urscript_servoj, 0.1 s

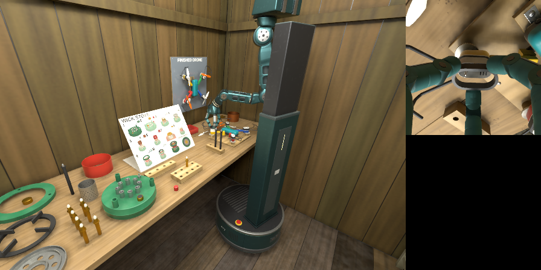R joints -45 -17 113 -10 -57 -164, 279 182 880, 0 1 -100, -85 -53 0, 34, tips 0 -24 152, 22 12 152, -23 13 152. Torso joints 822. Base. Camera -723 941 1352, 76 -51 -40, -55 -83 1
servoj([-0.7901, -0.2923, 1.9641, -0.1664, -0.9883, -2.8652])
rq_move(197)
set_thumb([0.000, -0.024, 0.152])
set_index([0.022, 0.012, 0.152])
set_middle([-0.023, 0.013, 0.152])
set_torso([0.822])
set_base([0.000, 0.000, 0.0000])

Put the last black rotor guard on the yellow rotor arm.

servoj([-0.7845, -0.2902, 1.9314, -0.1522, -0.9542, -2.8778])
rq_move(222)
set_thumb([0.000, -0.019, 0.150])
set_index([0.015, 0.010, 0.150])
set_middle([-0.013, 0.008, 0.148])
set_base([0.000, 0.000, 0.0005])
